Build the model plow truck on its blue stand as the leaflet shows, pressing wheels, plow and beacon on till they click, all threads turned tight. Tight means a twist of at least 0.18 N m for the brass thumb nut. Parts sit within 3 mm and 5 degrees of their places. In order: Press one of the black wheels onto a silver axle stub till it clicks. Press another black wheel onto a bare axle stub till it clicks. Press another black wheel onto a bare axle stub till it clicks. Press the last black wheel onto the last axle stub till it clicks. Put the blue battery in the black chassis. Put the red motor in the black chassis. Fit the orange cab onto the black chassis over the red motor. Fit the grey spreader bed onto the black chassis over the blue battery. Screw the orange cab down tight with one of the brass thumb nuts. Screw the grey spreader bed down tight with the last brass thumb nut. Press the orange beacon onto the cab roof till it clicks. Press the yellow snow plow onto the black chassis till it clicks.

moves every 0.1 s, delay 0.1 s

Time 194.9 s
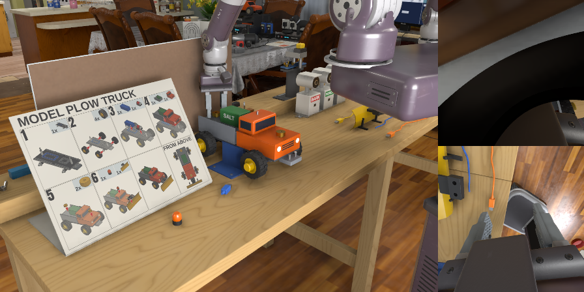C524 R665596566500600500591500458065e663473543 L498608543500600499593500536035e527499506

L500499499500449499500
L500499499500449500500
L500499499500448500500
L500499499501449500500
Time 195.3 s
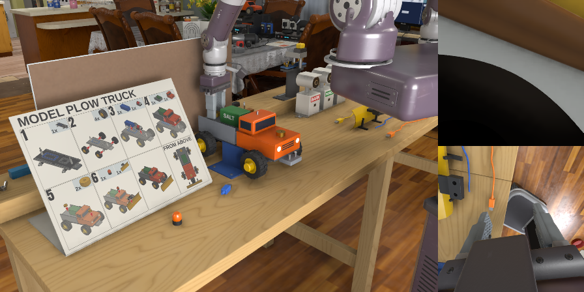C524 R665596566500600500591500458065e663473543 L498608542501600499549501587035e527499506

L500499499501449501500
L501499499500452500500
L501499499500471500500
L500499499500490500500
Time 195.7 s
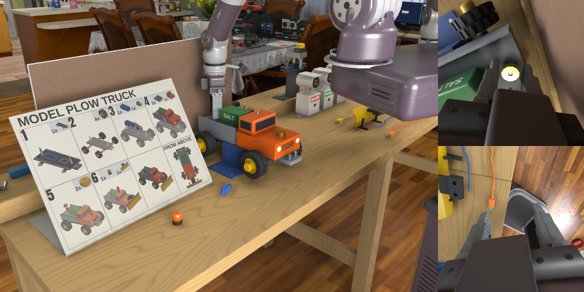C524 R665596566500600500591500458065e663473543 L498608542500600499477501597035e527499506

hold
hold
L500499499500501500465
hold
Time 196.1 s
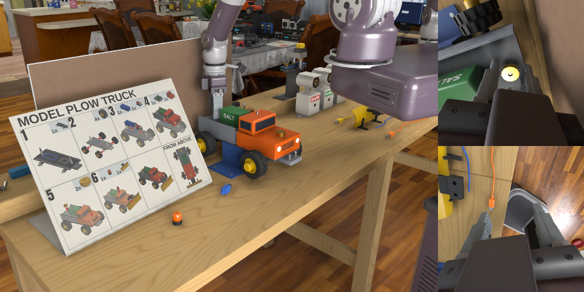C524 R665596566500600500591500458065e663473543 L498608542501600499476501597035e527499506

hold
hold
L500499500500503500500
L500499500500521500500
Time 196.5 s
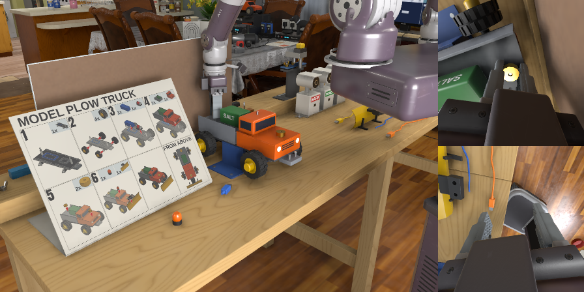C524 R665596566500600500591500458065e663473543 L498608542501600499477502597023e526499506

L500499500500539500500
L500499500500547500500
L501499499500549500500
L501499499500549500500
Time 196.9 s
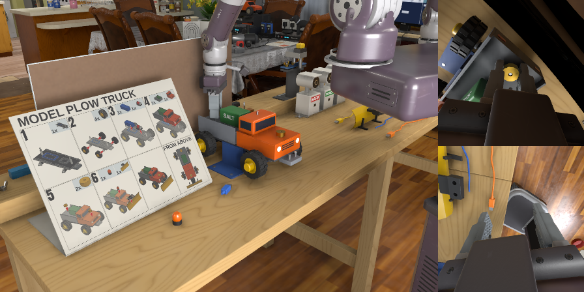C524 R665596566500600500591500458065e663473543 L498608542500600499534501594023e527499506

L501499499500549500500
L501499499500549500500
L501499499500549500500
L501499499500549500500
